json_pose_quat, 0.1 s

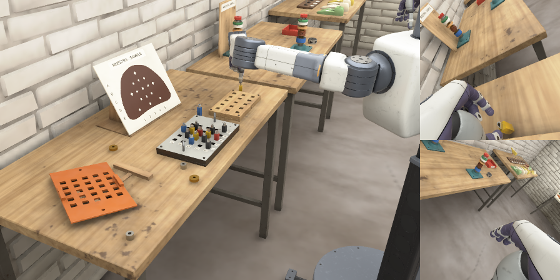R 398 -341 327, 0 0 -100, 88 -48 0, 96, tips 15 -12 123, 21 106 124, 4 106 125, -13 107 122, -28 104 102. L 720 207 74, 0 0 -100, -82 57 0, 14, tips 15 -27 124, 15 -67 125, 6 -44 74, -10 -40 66, -21 -39 60. Base. Camera -732 1107 726, 77 -40 -49, -46 -89 0
{"right": {"position": [0.398, -0.341, 0.327], "rotation": [0.001, 0.859, 0.512, 0.001], "gripper": 0.096, "thumb": [0.015, -0.012, 0.123], "index": [0.021, 0.106, 0.124], "middle": [0.004, 0.106, 0.125], "ring": [-0.013, 0.107, 0.122], "little": [-0.028, 0.104, 0.102]}, "left": {"position": [0.720, 0.207, 0.074], "rotation": [0.001, 0.465, -0.885, -0.002], "gripper": 0.014, "thumb": [0.015, -0.027, 0.124], "index": [0.015, -0.067, 0.125], "middle": [0.006, -0.044, 0.074], "ring": [-0.010, -0.040, 0.066], "little": [-0.021, -0.039, 0.060]}, "base": [0.000, 0.000, 0.000]}

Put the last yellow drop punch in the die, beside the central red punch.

{"right": {"position": [0.398, -0.340, 0.328]}, "left": {"position": [0.720, 0.207, 0.072], "rotation": [-0.002, 0.464, -0.886, 0.001], "ring": [-0.010, -0.040, 0.065]}}
